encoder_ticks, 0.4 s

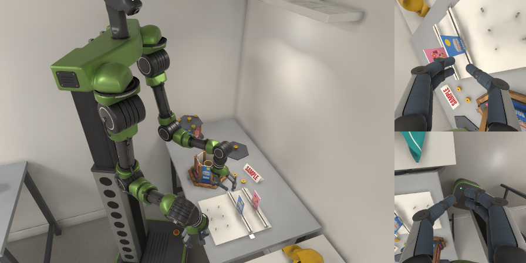R joints 37 -14 126 30 -95 125, 342 -369 1056, -10 -4 -99, -90 -42 11, 16, tips 0 -17 145, 12 16 146, -12 16 147. L joints -31 6 96 8 -109 22, 489 -29 1005, 49 -17 -86, -85 12 -51, 20, tips 0 19 145, 12 -18 147, -12 -18 147. Torso joints 822. Base. Camera 400 -908 2020, -7 80 -60, 100 10 1
2475,1888,3487,2386,969,3468,16,0,-17,145,12,16,146,-12,16,147,1690,2119,3143,2142,808,2303,20,0,19,145,12,-18,147,-12,-18,147,822,0,0,2048

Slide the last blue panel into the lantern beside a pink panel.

2475,1887,3488,2387,969,3467,16,0,-17,145,12,16,146,-12,16,147,1678,2259,2952,2276,881,2683,20,0,19,145,12,-18,146,-12,-18,147,822,0,0,2048
